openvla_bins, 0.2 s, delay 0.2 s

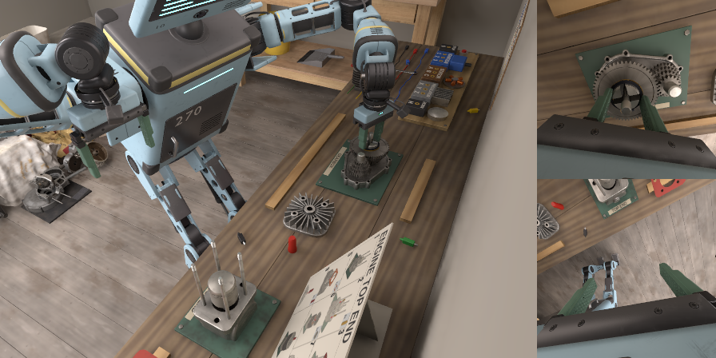R -281 -46 757, 5 75 66, -68 51 -52, 110. L 299 -113 1158, 6 74 67, -82 41 -39, 49. Base. Camera 800, -5 -75 -67

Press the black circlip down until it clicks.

128 128 128 128 128 128 255 127 123 123 128 128 128 113 128 128 128
